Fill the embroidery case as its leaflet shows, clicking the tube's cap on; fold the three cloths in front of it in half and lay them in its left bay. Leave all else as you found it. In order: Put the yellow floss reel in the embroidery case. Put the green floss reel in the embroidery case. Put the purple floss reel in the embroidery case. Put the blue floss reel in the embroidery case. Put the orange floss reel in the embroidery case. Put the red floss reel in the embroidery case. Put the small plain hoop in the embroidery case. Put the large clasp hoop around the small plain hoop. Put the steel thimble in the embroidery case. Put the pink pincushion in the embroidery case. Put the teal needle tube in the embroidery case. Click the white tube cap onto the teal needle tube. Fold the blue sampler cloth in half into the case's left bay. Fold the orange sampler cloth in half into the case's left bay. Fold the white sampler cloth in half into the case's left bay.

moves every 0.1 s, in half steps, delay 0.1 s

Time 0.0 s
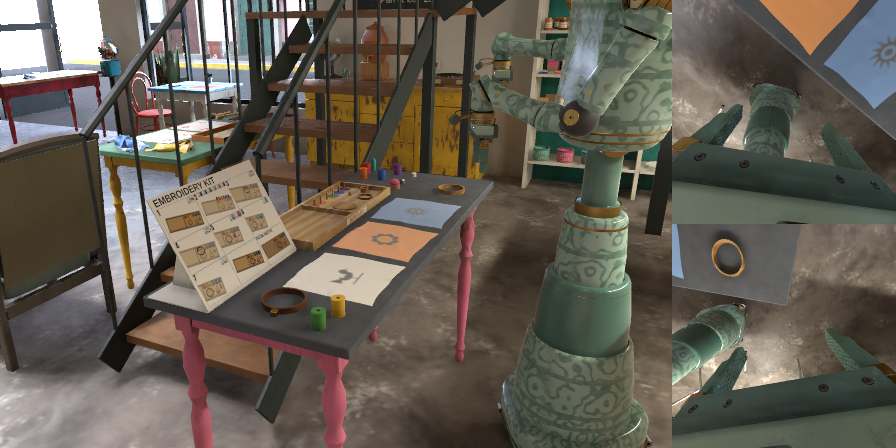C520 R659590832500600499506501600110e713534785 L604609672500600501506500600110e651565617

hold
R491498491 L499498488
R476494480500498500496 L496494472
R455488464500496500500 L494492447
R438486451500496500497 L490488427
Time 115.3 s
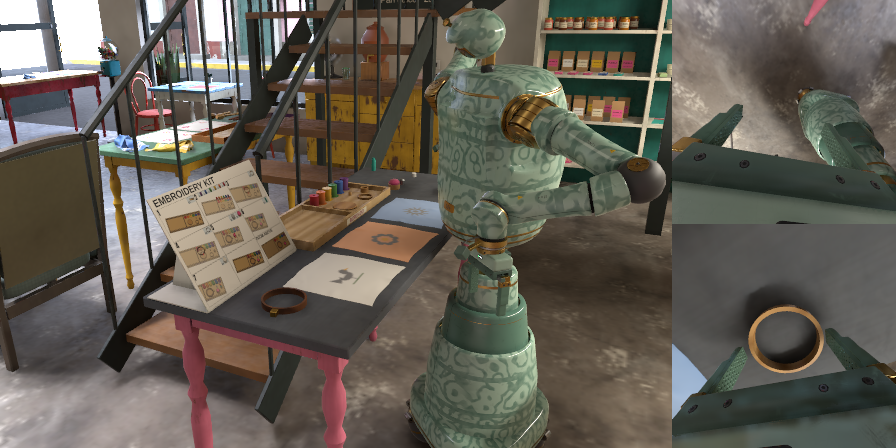C520 R610665799500600499563501577110e616538788 L584657553500600500470500595110e652581535

R504512502e537520487
R502510502e531518490
R500508502e523514494
R502506500e510508497
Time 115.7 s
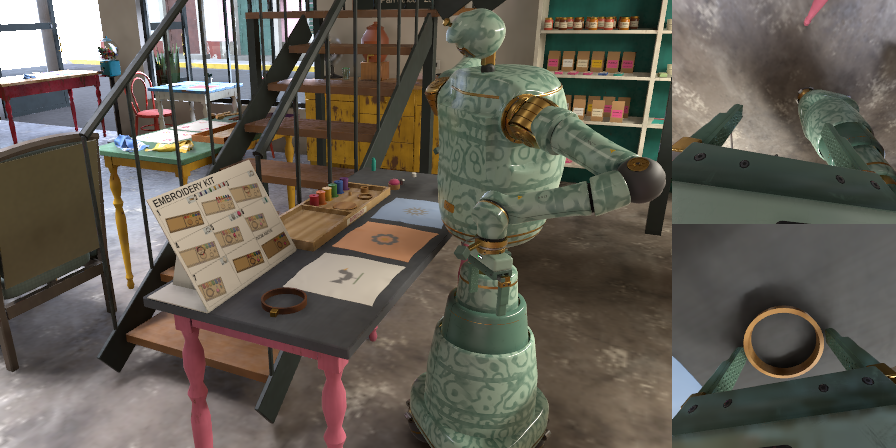C520 R610667799500600500563500578110e624542786 L584657553500600500470499595110e652581535

Re504504498
hold
hold
hold
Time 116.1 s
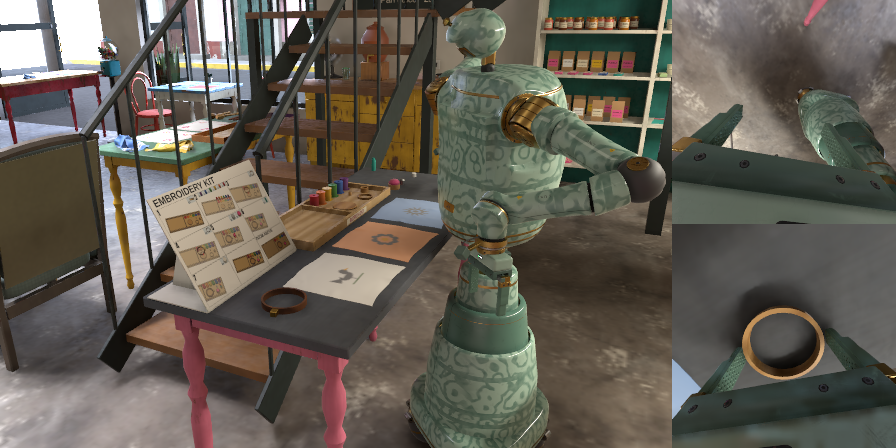C520 R610668799500600500563500578110e626543785 L584657553500600500470499595110e651581535

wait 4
R500500500500500498497
hold
R500500502502500500497
hold
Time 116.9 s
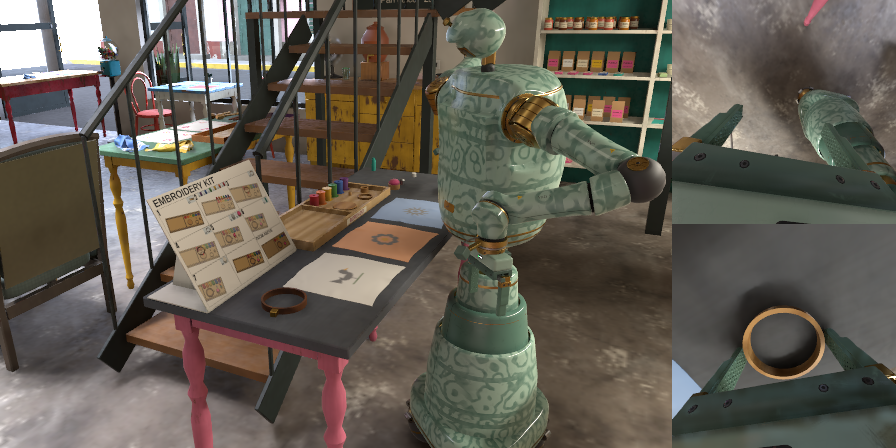C520 R610668799500600500563500578107e625543786 L584658553500600500470499595110e651581535

R500500502500500500497
hold
R500500500500500500497
hold
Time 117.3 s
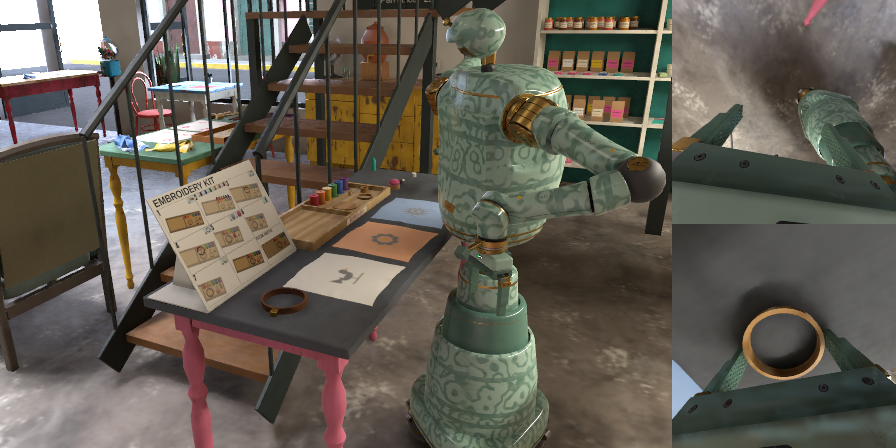C520 R610668799500600500563500578102e625543786 L584657553500600500470500595110e651581535

R502500500500500500497
hold
hold
hold
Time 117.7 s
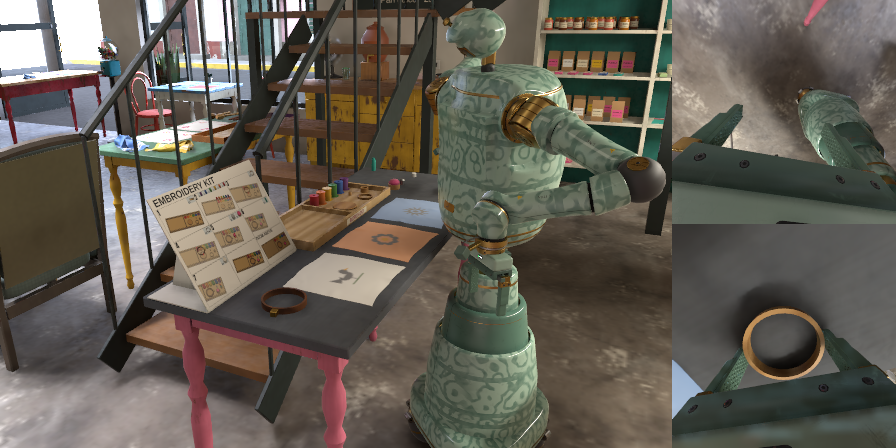C520 R610668799500600500563500578099e625543785 L584657553500600500470500595110e651581535

R500480502e488480499
R498458500e472456498
R492438495e467436491
R485428493e467430483
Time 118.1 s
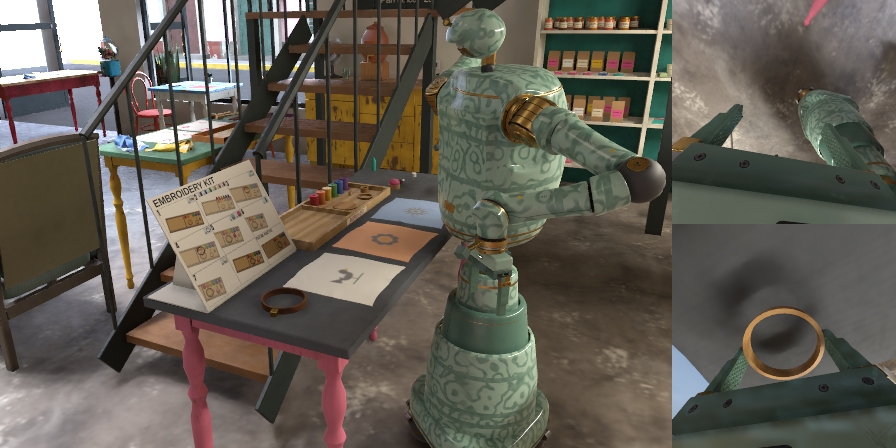C520 R610662799500600500563500578099e623538785 L584657553500600500470500595110e652581535

R463440487502498500500e428434500
R440460477500496500500e368448524
R424482468500496500500e317472534
R421496464500496500500e314498523
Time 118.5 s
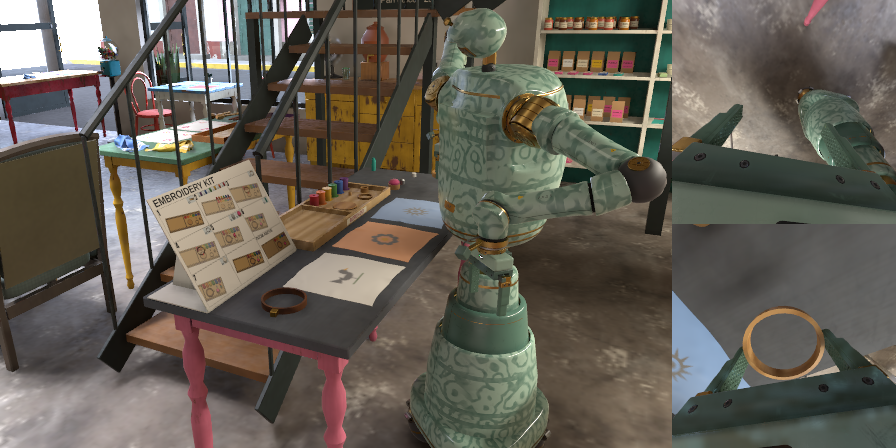C520 R601651795501600501562499579099e606524786 L584657553499600500470499595110e651581535

R423504458498496502500e349510506
R425502458498496502500e386510493
R423502460500496502500e411504485
R421500462500496502500e421502480
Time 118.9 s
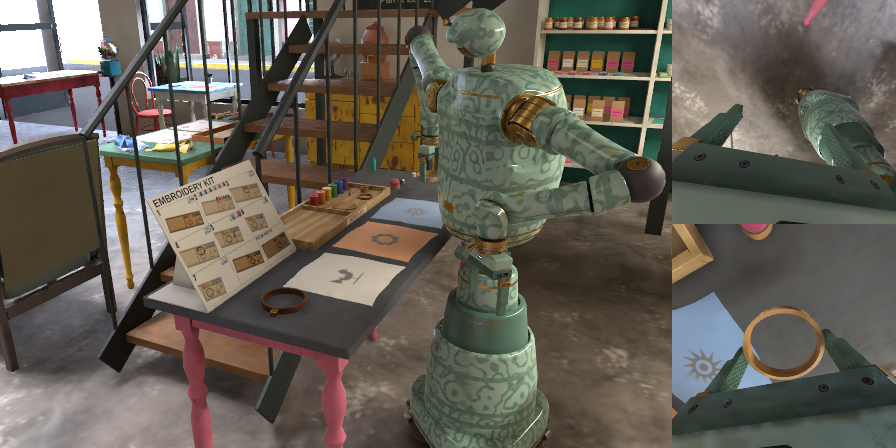C520 R586651787501600500560499580099e573525787 L584657553500600500470500595110e651581535

R421500462500496502500e428500476
R423500462500496502500
R423500462500496500500
R423498462500496500500
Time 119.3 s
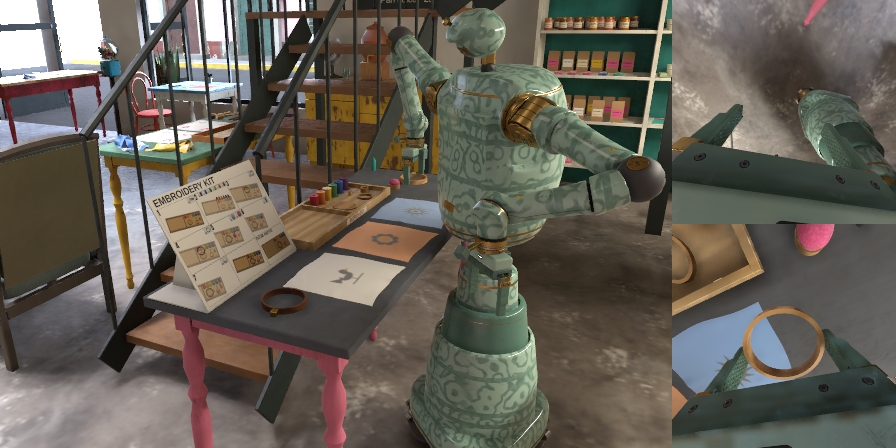C520 R570651779501600501558499581099e556525782 L584657553500600500470500595110e651581535

R421498462498496502500
R423500462498496502500e444496453
R423500462500496502500e440498447
R423500462500494502500e444496445
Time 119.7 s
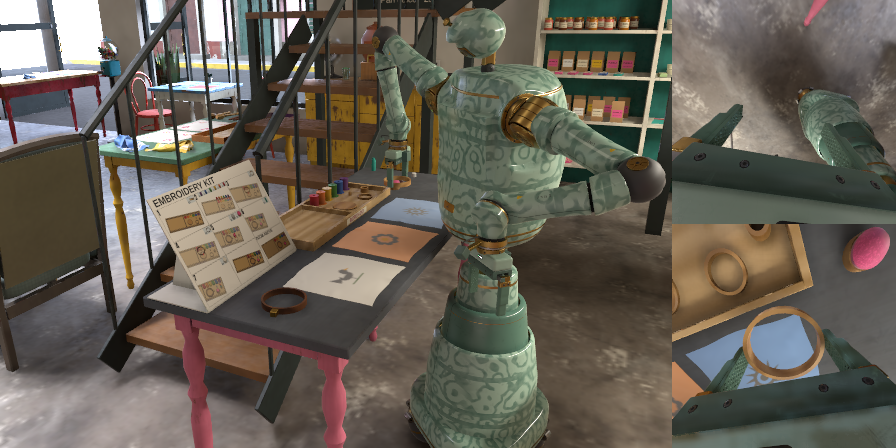C520 R554651772501600500556499583099e543524773 L584657553500600500470500595110e651581535

R423498462e454496446
R425498462498496500500e462496449
R425498462498496500500e468496451
R423498462
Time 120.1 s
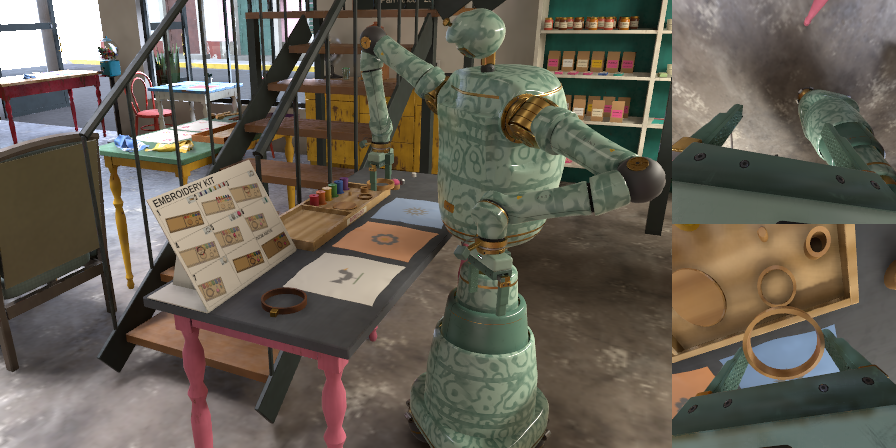C520 R537651763501600500554499584099e532524761 L584657553500600500470500595110e651581535

R423500464500496502500
R425500464
R425498464500496500500
R425500462498496500500e489506487
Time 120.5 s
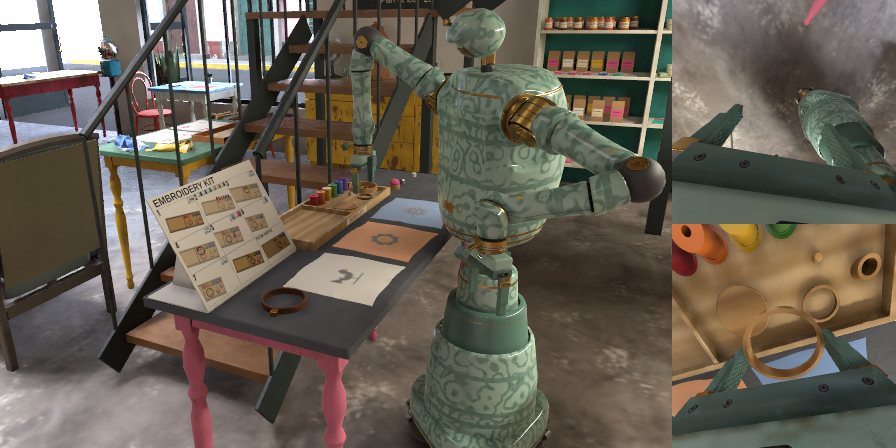C520 R521651756500600501552499586099e527523752 L584657553500600500470500595110e651581535

R427510464498496500500e486518497
R436524471500496502500e480532500
R461534481e478536498
R485536493
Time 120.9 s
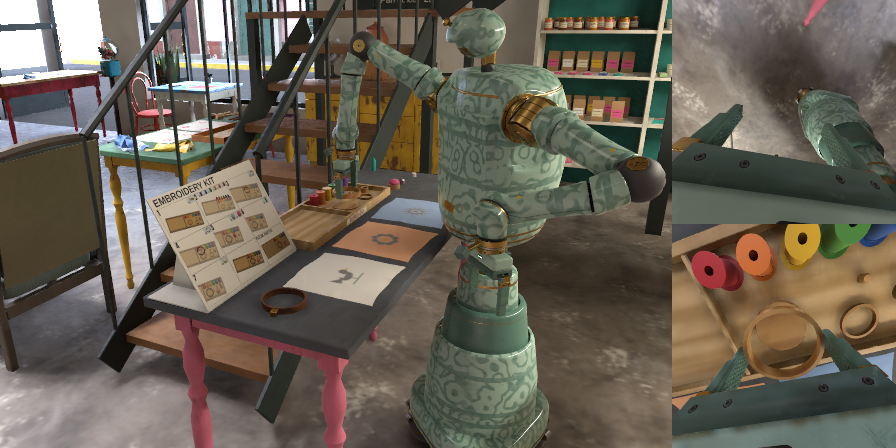C520 R507654749500600501549499587099e523527749 L584657553500600500470500595110e651581535

R498526498
R500514500
hold
hold
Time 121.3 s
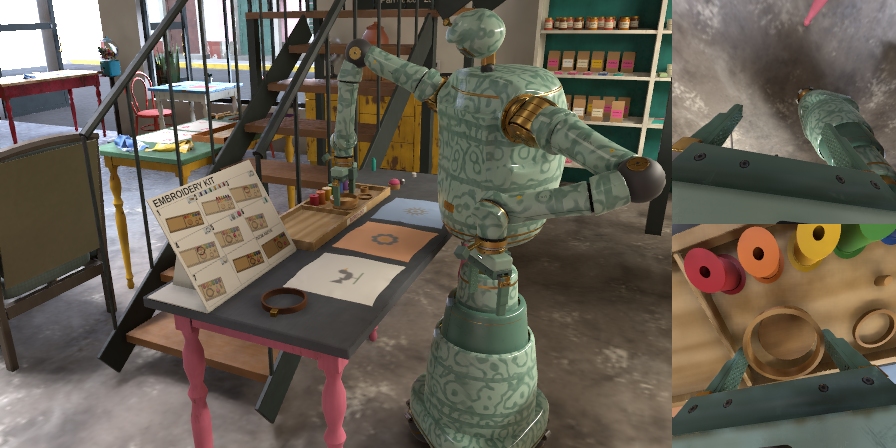C520 R506659748500600500549500587099e520533749 L584657553500600500470500595110e651581535

hold
R502502502
R502508504
R502512506e499514512
R501514508
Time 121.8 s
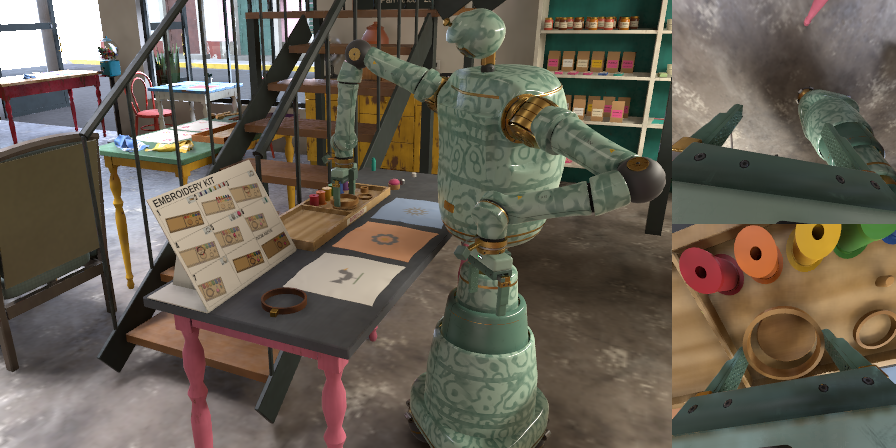C520 R506660749500600500549500587099e519533749 L584658553500600500470499595110e651581535

R502512506
R502510504
hold
R500502502
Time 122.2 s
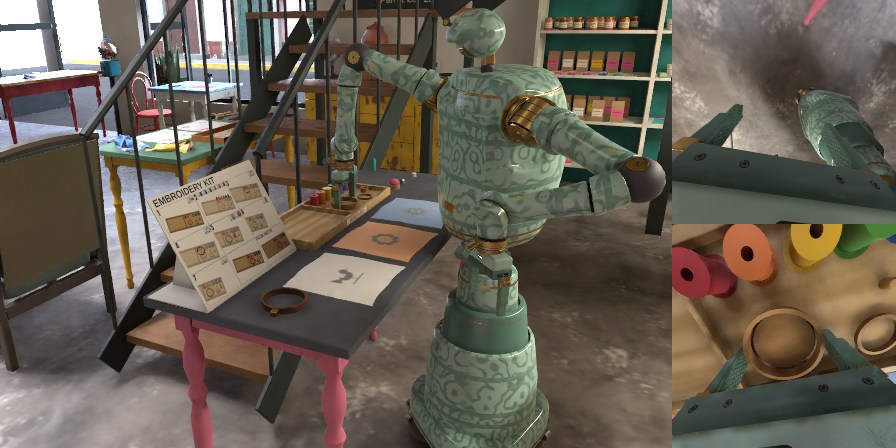C520 R507662750500600500549500587099e519536750 L584657553500600500470500595110e651581535

hold
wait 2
R500500500
R500502500
R498504500
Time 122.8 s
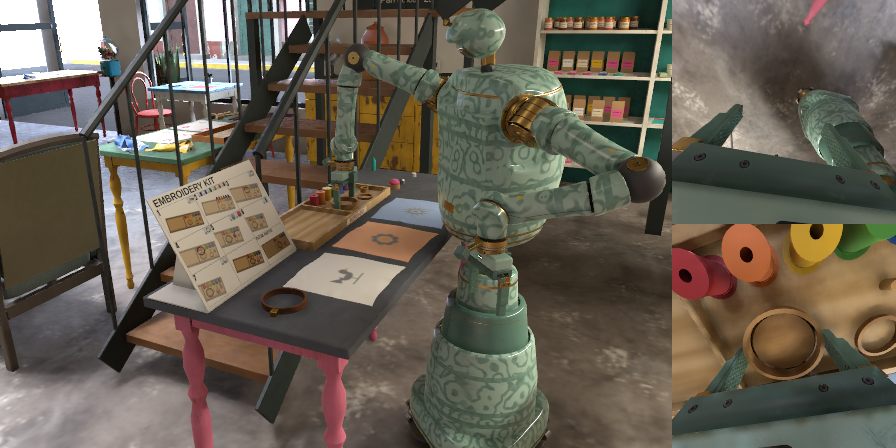C520 R506663750500600500549500587099e519537750 L584657553500600500470500595110e651581535

R498504500
R500504500
R500504500
R500504500
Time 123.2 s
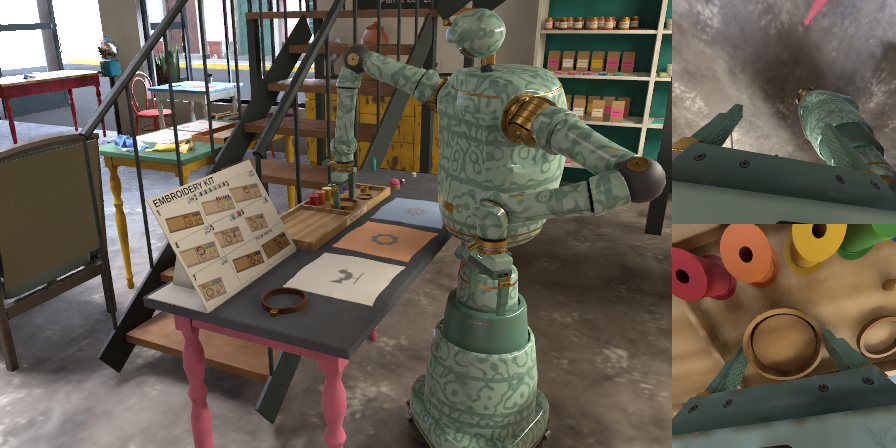C520 R506664750500600500549500587099e518537750 L584657553500600500470500595110e651581535

R500504500
R500504500
R500500500
hold
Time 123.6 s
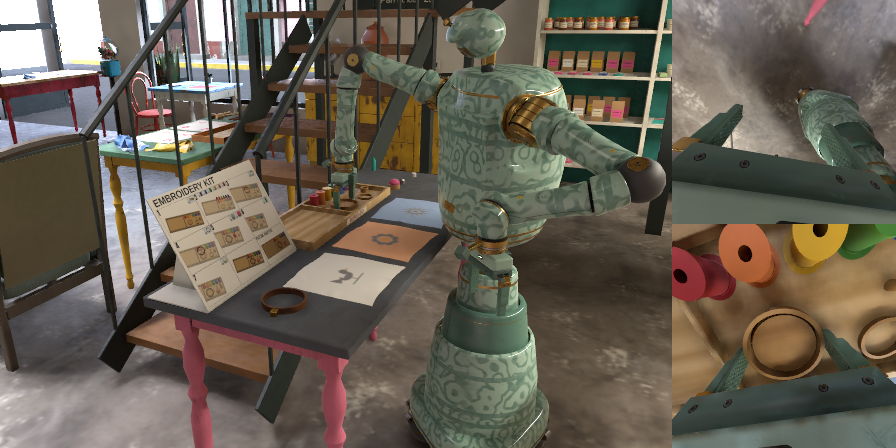C520 R506664750500600500549500587099e518538750 L584658553500600500470499595110e651581535

hold
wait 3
R500500500500500500511
hold
R500500500
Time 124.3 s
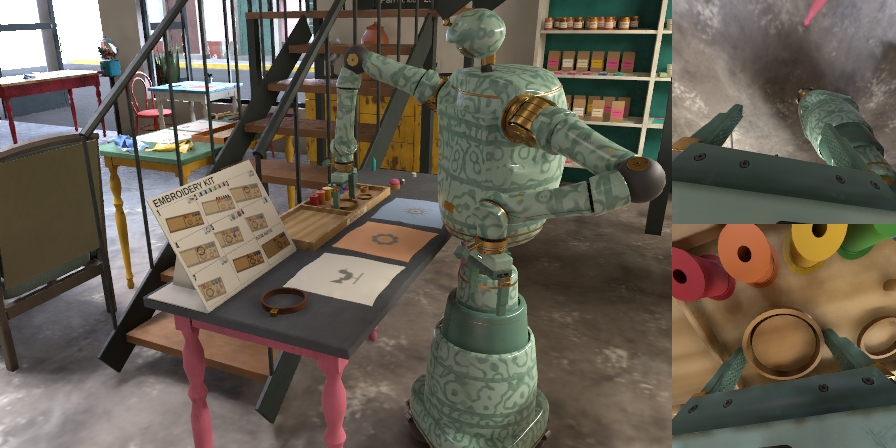C520 R506664750500600500549500587110e518538750 L584657553500600500470500595110e651581535

hold
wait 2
R500478500
R500452500e530460526
R500428494e551444544
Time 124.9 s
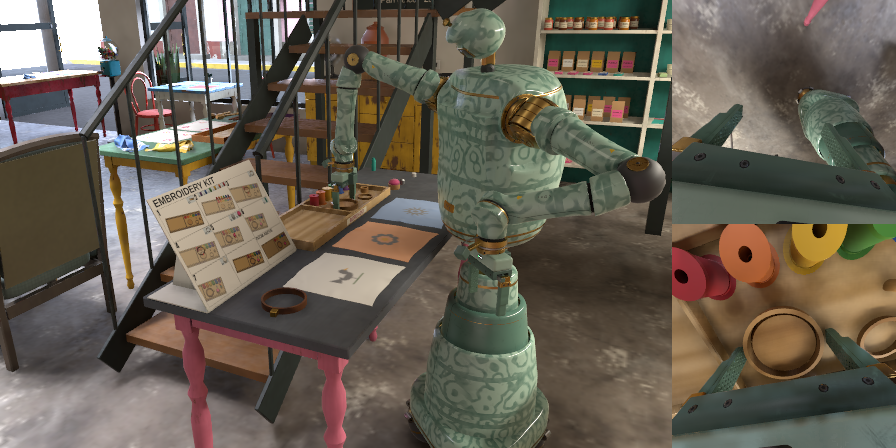C520 R506663750500600500549500587110e519537751 L584658553500600500470500595110e651581535

R501420486500498500497e560444549
R500438474500486498500e545464536
R497464462500474498497e524486522
R498484452500468498500e505502510
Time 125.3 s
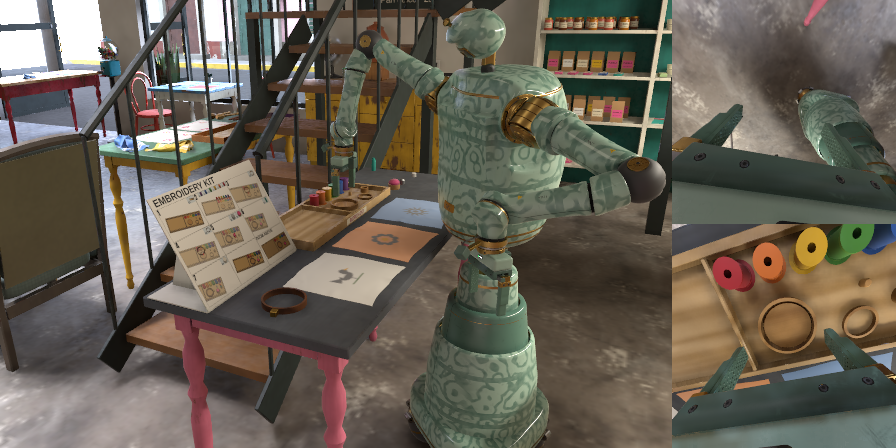C520 R506648747500600500546500589107e529526759 L584657553499600500470500595110e651581535

R496492446500466500497e496508502
R499496442500466500500e490512499
R499496440500468500497e488516499
R497496442498468500500e486520497
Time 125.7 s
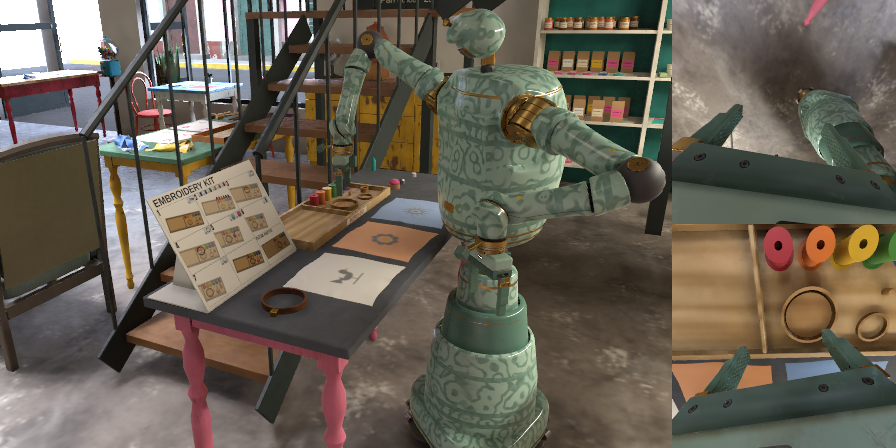C520 R505646736500600500523500597101e529527760 L584658553500600500470500595110e652581535

R497496442498466500497e486520497
R497496442500466500500e484522495
R497496440500468500497e481524490
R497496440498468500500e481524488
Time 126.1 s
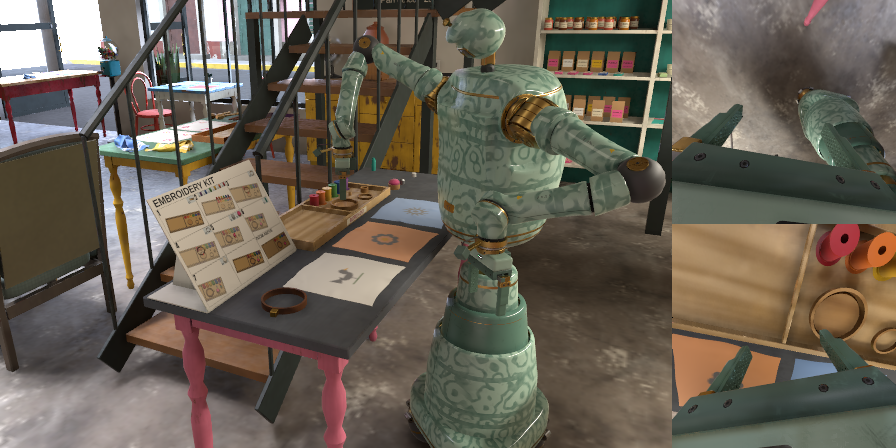C520 R505645724500600501499499600095e526531759 L584657553500600500470500595110e651581535

R497496442498466500497e481524486
R499498442498466500500e481526488
R497496440498468500497e479524482
R497496442500468500500e478516472
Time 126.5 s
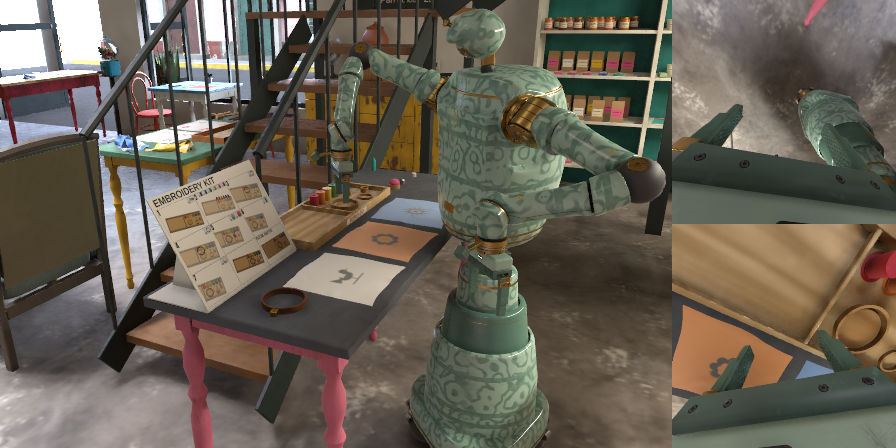C520 R504645711500600500475500597089e522536756 L584657553500600500470500595110e652581535

R498496444500468500497e479514466
R498498452498472500500e482512469
R499498466498480500497e488506475
R500498480498488500500e493502483
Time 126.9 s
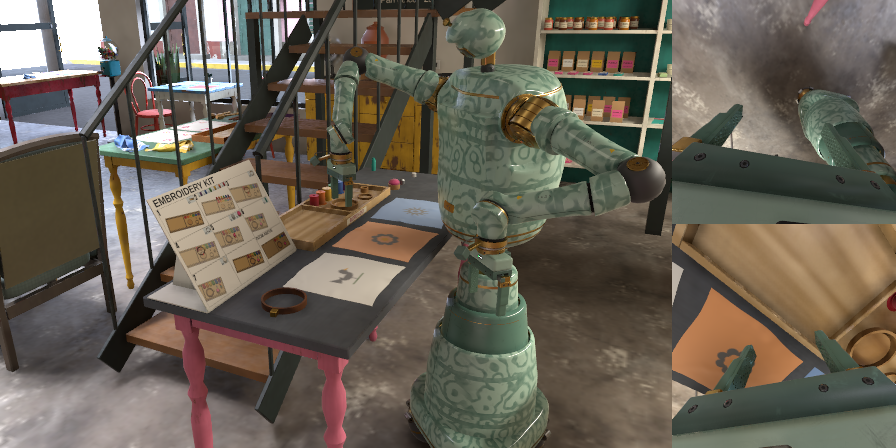C520 R503644699500600500454500589083e517539749 L584658553500600500470500595110e651581535

R499498490500494500497e496502494
hold
R500500500500500500497
hold
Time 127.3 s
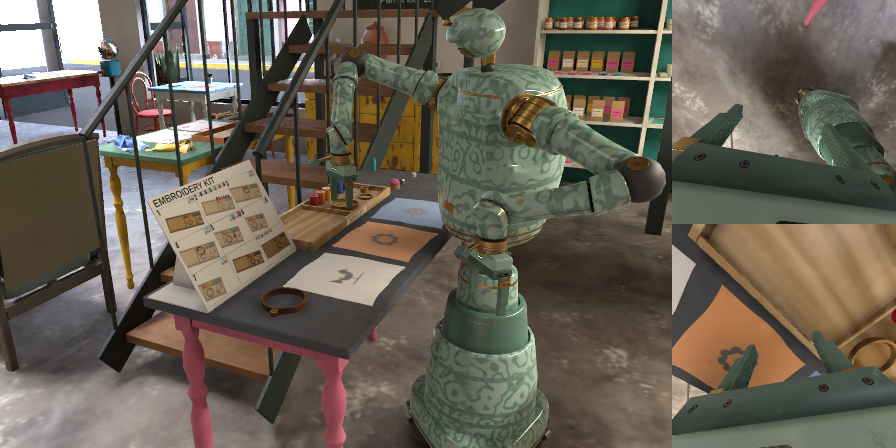C520 R503644697501600501448500586077e516540747 L584658553500600500470500595110e651581535

R502498500500502500497
hold
R500500500500500500497
hold
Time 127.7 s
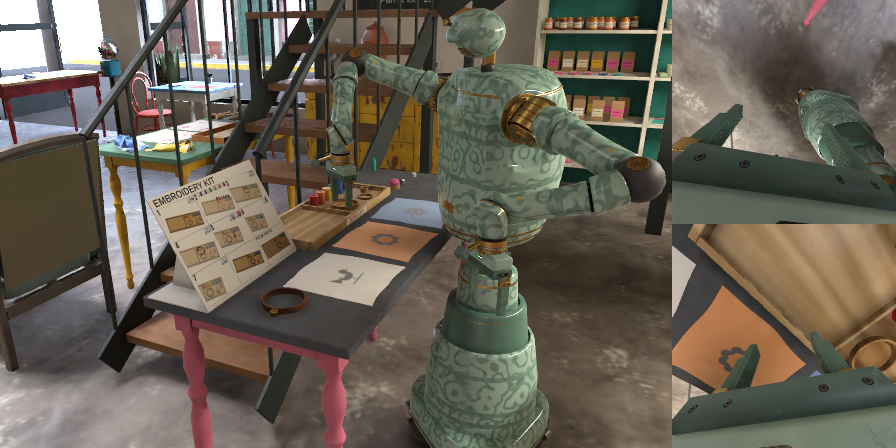C520 R503644697501600500449500586071e516539747 L584657553500600500470500595110e651581535

R500500500500500500497
hold
R502498500500500500497
B502501501
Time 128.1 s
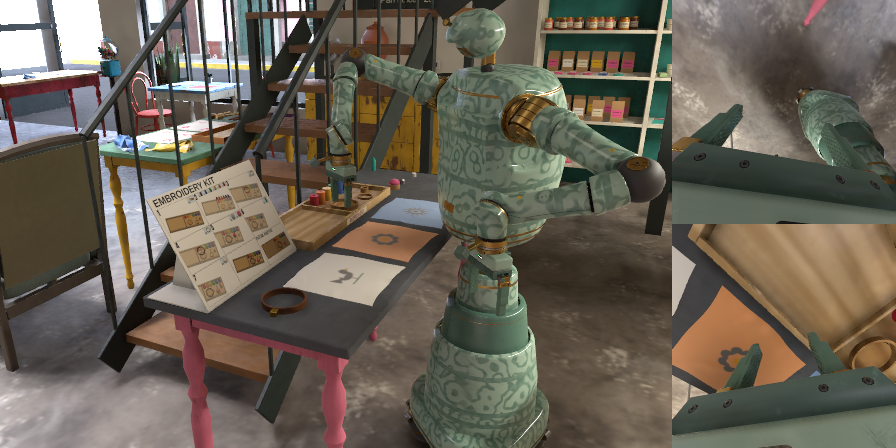C520 R503644697501600500449500586065e516540747 L584657553500600500470500595110e651581535

R500500502500500500497 B505504504
B509507507
R500500498500500500497 B513511511
B517514514
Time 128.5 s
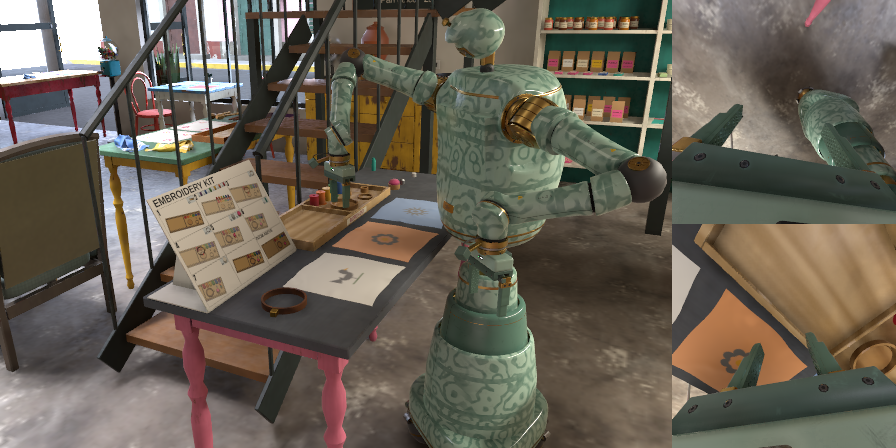C520 R501644694501600500448500585059e514540744 L584657551500600500469500595110e651581534

R500498498500500500497 B520517517
B523519519
R500500500500500500496 B526521521
R500500500 B529523523
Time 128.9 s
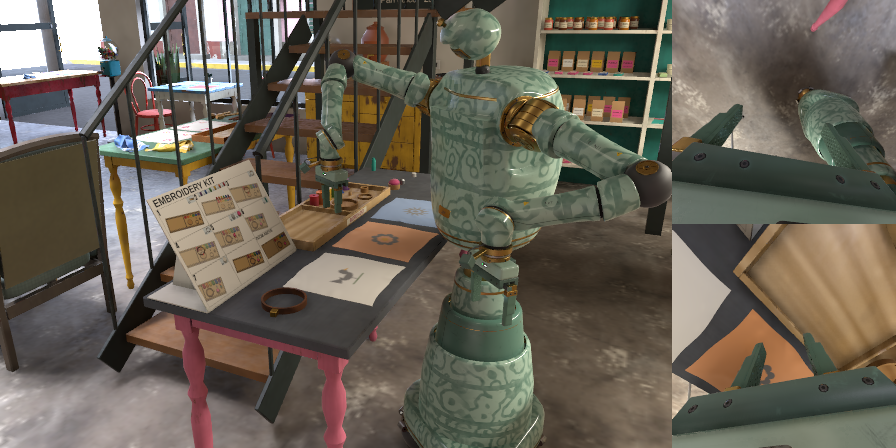C520 R495644679501600500444500583053e505539730 L584657540500600500464500593110e652581527

B530525524
B531526525
B532526526
B532526526
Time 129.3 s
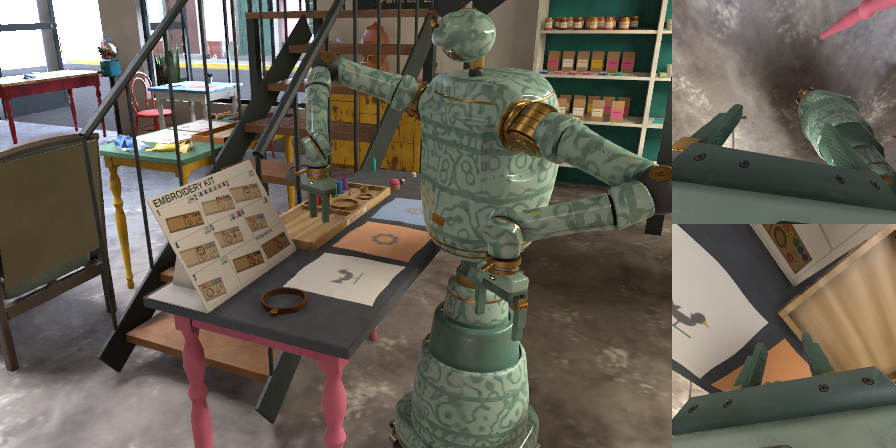C520 R485644657501600500438500579049e492540709 L584657525500600500458500591110e653581516

B531526525
B530525524
B529523524
B527522522
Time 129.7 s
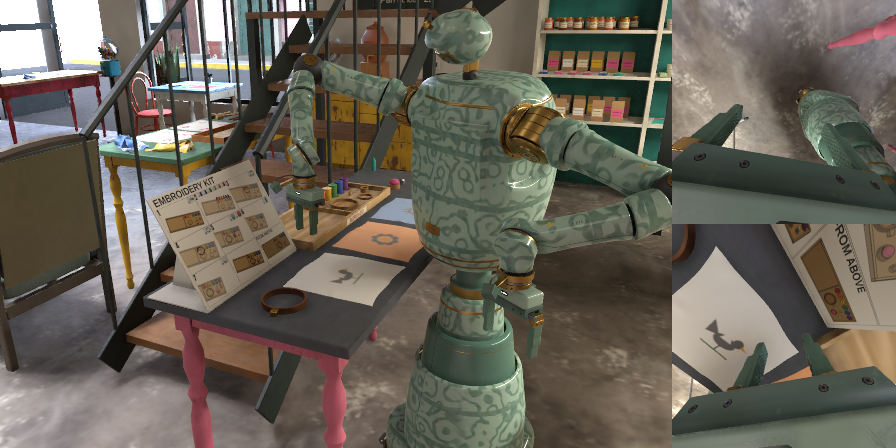C520 R477644633501600500433500574049e480540685 L586658508500600500451499587110e655581505

B524520520
B521517517
B517514514
B514511511
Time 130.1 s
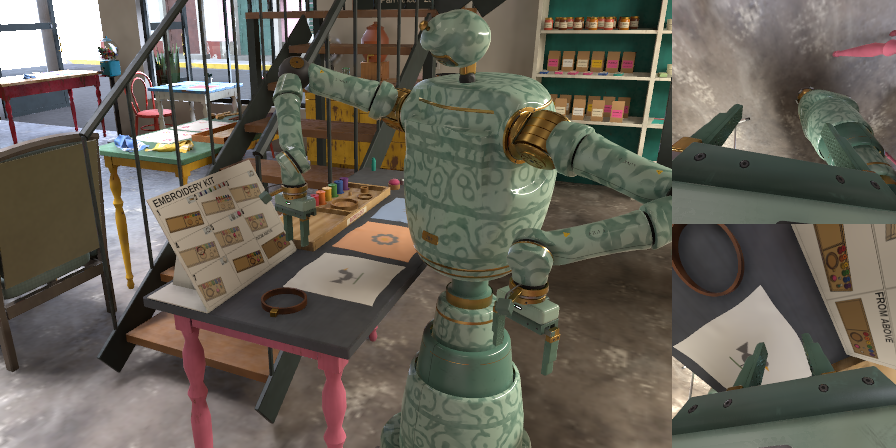C520 R472644613501600501428500570049e472540666 L588658495499600500446499584110e657581496

B510508508
B506505505
hold
hold
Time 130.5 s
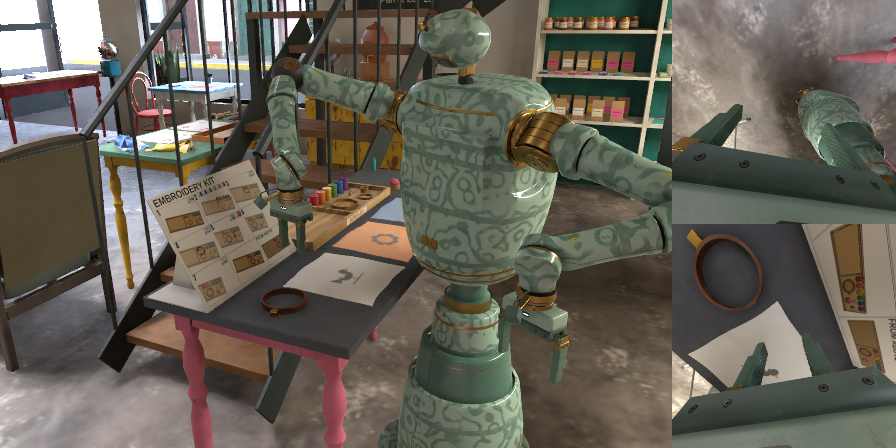C520 R470644605501600501427500568049e469540657 L589658490500600500444499583110e659581492

hold
hold
hold
hold
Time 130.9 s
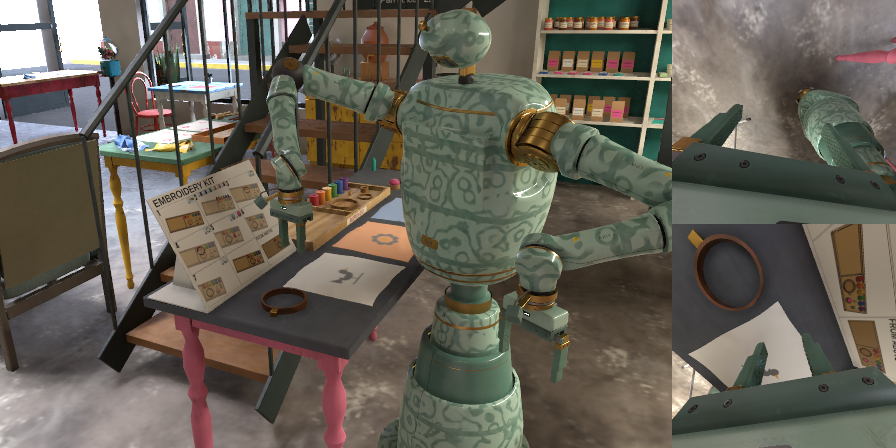C520 R471644605501600500427500568049e469540657 L589657490499600500444500583110e659581492

hold
B501500502
B505502510
B511505523
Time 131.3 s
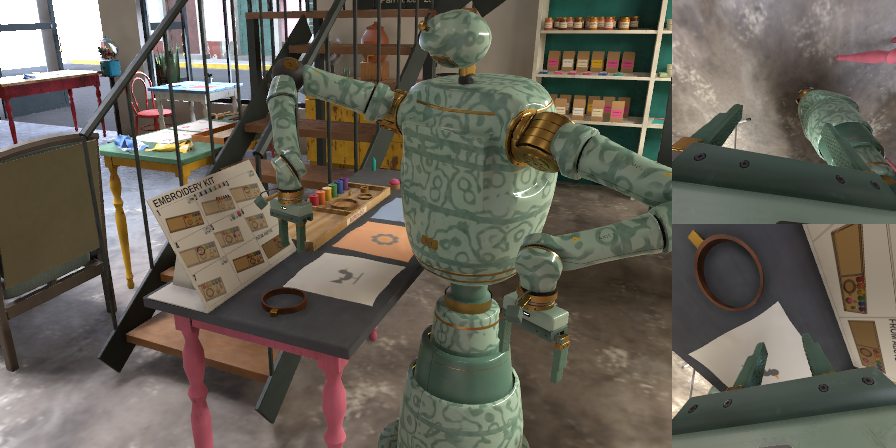C520 R471644605500600500427500568049e469540657 L589657490499600500444500583110e659581492

B518509537
B523511547
B525513554
B526513556
